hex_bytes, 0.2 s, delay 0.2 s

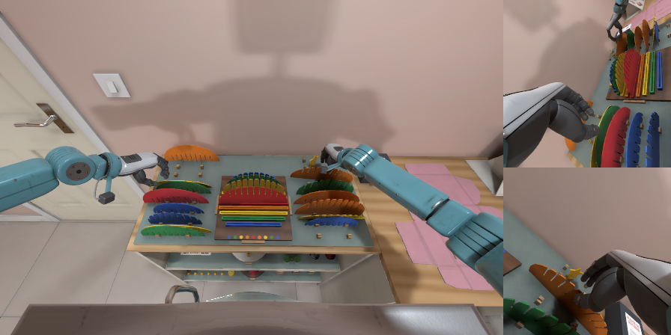R 278 596 476, 0 99 13, 1 -13 99, 26, tips 15 27 124, 21 67 126, 4 67 126. L -283 511 354, 9 99 11, -64 14 -75, 20, tips 15 -29 125, 21 -64 126, 4 -64 125. Base. Head 0 52. Camera 726, 0 79 62, 100 0 0

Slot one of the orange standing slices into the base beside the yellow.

800800800800800800CA17FF84280D8007B98008007C6800800800800800800800CA2800800800800800800800800800800800800800800
